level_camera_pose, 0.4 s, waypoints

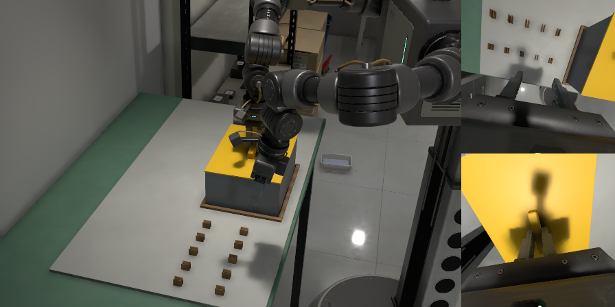R 82 843 1418, 0 100 0, -97 1 26, 16. L 79 802 1139, -20 98 6, 26 0 96, 60. Base. Camera 1824, 1 52 85, 100 -2 0
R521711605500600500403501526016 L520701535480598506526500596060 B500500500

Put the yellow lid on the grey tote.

R521712605500600499404500526029
